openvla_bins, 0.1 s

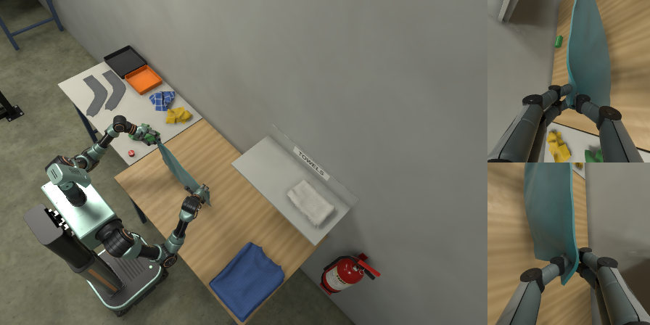R -219 149 1811, 14 -23 96, 59 -76 -27, 0, tips 0 -4 146, 12 6 147, -12 6 147. L -491 -123 1916, 72 35 60, -60 75 27, 0, tips 0 8 146, 12 -2 146, -12 0 146. Base. Camera 1944, 10 -50 -86

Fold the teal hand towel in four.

131 127 134 126 126 129 0 128 128 128 128 128 128 128 128 128 131 128 134 126 127 129 0 128 128 128 128 128 128 128 128 128 128 128 128
